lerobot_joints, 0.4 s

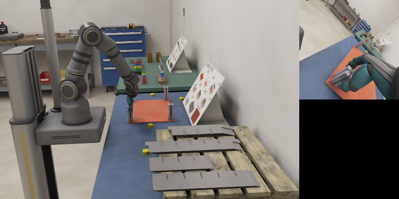R joints 17 17 38 136 56 32 -120, 307 204 858, -3 1 -100, 0 100 1, 42, tips 13 12 104, 20 66 106, 5 67 106. Torso joints 527. Base. Camera 378 -1384 1444, 2 95 -32, 100 -3 -3
{"j1.pos": 17.2, "j2.pos": 17.0, "j3.pos": 37.9, "j4.pos": 135.9, "j5.pos": 56.1, "j6.pos": 31.7, "j7.pos": -120.3, "grip.pos": 52, "thumb_x.pos": 12.7, "thumb_y.pos": 11.7, "thumb_z.pos": 104.5, "index_x.pos": 19.9, "index_y.pos": 66.1, "index_z.pos": 105.8, "middle_x.pos": 5.1, "middle_y.pos": 66.5, "middle_z.pos": 105.8, "t1.pos": 526.9, "forward.pos": 0.0, "left.pos": 0.0, "turn_left.pos": 0.0}

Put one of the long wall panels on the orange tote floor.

{"j1.pos": 18.5, "j2.pos": -1.8, "j3.pos": 37.7, "j4.pos": 133.2, "j5.pos": 52.5, "j6.pos": 49.4, "j7.pos": -106.4, "grip.pos": 34, "thumb_x.pos": 12.8, "thumb_y.pos": 20.9, "thumb_z.pos": 104.1, "index_x.pos": 20.0, "index_y.pos": 58.6, "index_z.pos": 105.2, "middle_x.pos": 5.1, "middle_y.pos": 59.3, "middle_z.pos": 104.6, "t1.pos": 527.0, "forward.pos": -0.1, "left.pos": -0.2, "turn_left.pos": 0.0}
